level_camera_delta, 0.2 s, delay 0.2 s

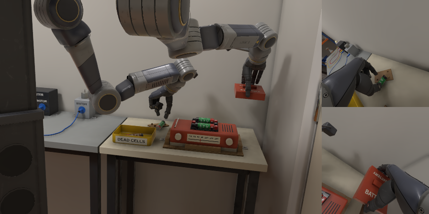R 326 203 1092, 1 100 9, 17 -9 98, 96, tips 15 -12 123, 21 112 120, 4 111 124, -12 111 120, -28 103 103. L 20 335 1175, 3 99 10, 75 4 -66, 14, tips 15 -26 124, 15 -67 125, 6 -44 74, -10 -40 66, -21 -39 59. Base. Camera 395, 1 25 97, 100 -5 0

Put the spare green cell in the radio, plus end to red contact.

R500500500500500500497t496542500i500475506m501478502r501480505l500501499 L496513501503464492501t501500500i500499500m500500500r500500500l501500500 B500500500
